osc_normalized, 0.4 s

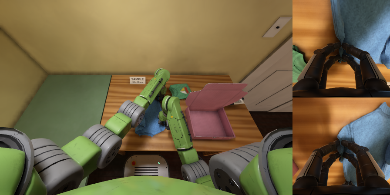R 370 -124 20, 0 0 -100, 0 100 0, 0, tips 18 -9 148, 18 7 148, -18 8 146, -18 -8 148. L 565 -97 18, 0 -1 -100, 0 100 -1, 0, tips 18 8 147, 18 -8 148, -18 -8 148, -18 8 147. Base. Head 0 57. Camera 102 -2 749, 54 0 -84, 0 -100 0

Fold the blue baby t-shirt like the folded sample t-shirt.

[-0.003, 0.041, 0.113, 0.054, -0.002, -0.002, 0.99, 0.000, 0.000, 0.000, 0.000, 0.000, 0.000, 0.000, 0.000, 0.000, 0.000, 0.000, 0.000, -0.004, 0.033, 0.086, -0.089, 0.002, 0.000, 1.00, 0.000, 0.000, 0.000, 0.000, 0.000, 0.000, 0.000, 0.000, 0.000, 0.000, 0.000, 0.000, 0.000, 0.000, 0.000, 0.000, 0.000]
